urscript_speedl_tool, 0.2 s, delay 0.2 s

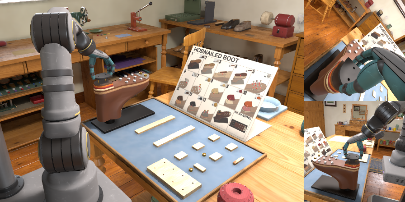R -194 377 1017, 1 100 -1, 77 0 64, 56, tips 13 5 105, 17 73 106, 3 74 105. Base. Camera 609, 0 43 90, 100 1 0

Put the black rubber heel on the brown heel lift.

speedl(in_tool([-0.004, 0.001, -0.002, 0.00, 0.00, 0.00]), a=5)
rq_move(125)
set_thumb([0.000, 0.000, 0.000])
set_index([0.000, 0.000, 0.000])
set_middle([0.000, 0.000, 0.000])
set_base([0.000, 0.000, 0.00])
